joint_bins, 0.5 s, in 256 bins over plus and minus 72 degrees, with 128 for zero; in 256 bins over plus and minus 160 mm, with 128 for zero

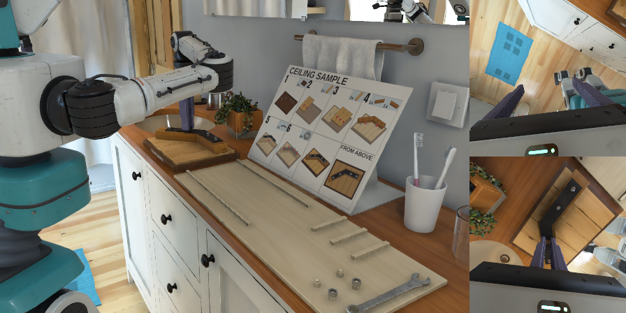R joints 95 22 -84 72 93 -99 145, 546 -126 74, -1 0 -100, -100 9 1, 13. L joints 155 68 -115 121 -51 108 -125, 290 300 223, 0 0 -100, 0 -100 0, 128. Torso joints 345. Base. Camera -497 -796 439, 84 41 -36, 43 -90 -1

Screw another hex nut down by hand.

127 128 129 128 127 128 130 37 128 128 128 128 128 128 128 255 128 128 128 128
